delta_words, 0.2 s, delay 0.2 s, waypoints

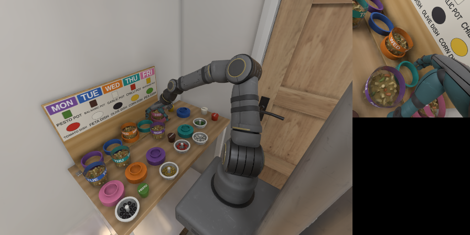R -110 497 692, 1 100 0, -97 1 26, 81, tips 13 -18 99, 18 97 99, 3 97 101. Base. Camera 1486, -1 58 82, 100 2 0

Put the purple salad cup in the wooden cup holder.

R right 3 down 8 near 21 ccw 15t500499500m500500499 B500500500
